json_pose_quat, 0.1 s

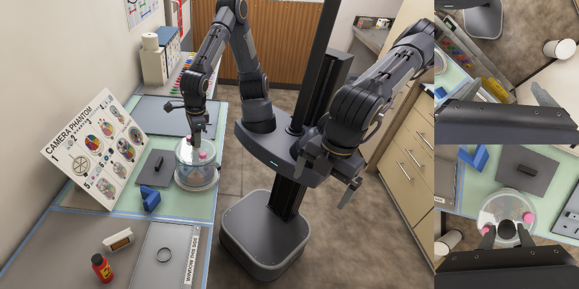R 439 -121 193, -1 0 -100, -41 -91 1, 46. L 397 323 307, 0 0 -100, 0 100 0, 110. Base. Camera 854 459 758, -52 -58 -63, -76 64 4
{"right": {"position": [0.439, -0.121, 0.193], "rotation": [0.002, 0.978, -0.208, -0.002], "gripper": 0.046}, "left": {"position": [0.397, 0.323, 0.307], "rotation": [0.001, 0.000, -1.000, 0.000], "gripper": 0.110}, "base": [0.000, 0.000, 0.000]}

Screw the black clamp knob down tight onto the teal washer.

{"right": {"position": [0.439, -0.122, 0.194], "rotation": [0.002, 0.981, -0.195, 0.002], "gripper": 0.006}, "left": {"rotation": [0.000, 0.000, -1.000, 0.000]}}
